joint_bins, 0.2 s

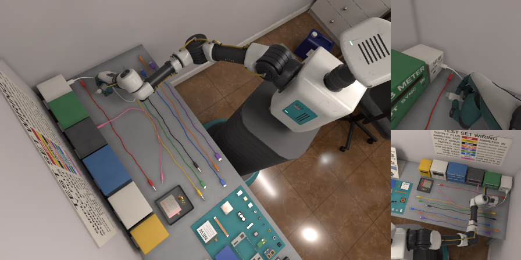R joints -3 56 80 13 -66 117, 392 -697 53, 41 -10 -91, -23 -97 0, 4, tips 17 34 106, 18 61 108, 7 45 63, -10 43 56, -22 42 51. Torso joints 335. Base. Camera 638 -206 1118, -34 -5 -94, -61 77 18

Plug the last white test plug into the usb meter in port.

127 130 126 132 137 123 0 129 131 126 129 126 126 128 128 128 128 128 128 128 128 128 128 128 128 128
